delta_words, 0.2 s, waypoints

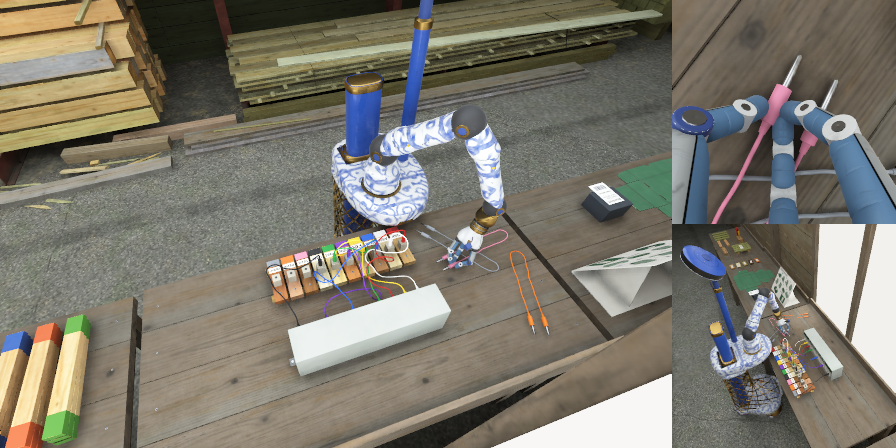R 406 1078 705, -40 87 -28, -48 6 88, 6, tips 0 -23 146, 7 1 147, -3 1 145. Base. Camera 1092, -2 77 64, 100 3 0

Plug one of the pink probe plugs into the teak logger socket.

R left 4 up 27 near 5 cw 4 tipright 2 open 11t500519491i474487479m521489483 B500500500
